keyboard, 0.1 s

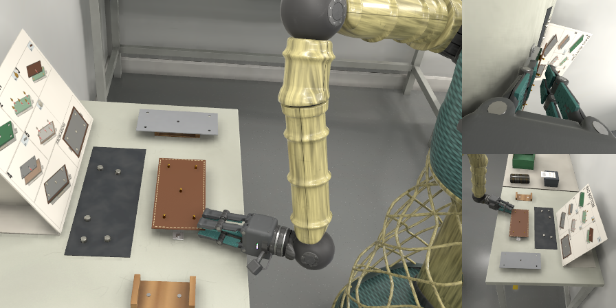R 28 883 835, -94 10 32, -11 -99 0, 18. Base. Camera 918, 5 63 77, 100 -9 0

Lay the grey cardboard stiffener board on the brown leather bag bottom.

> d5 s1
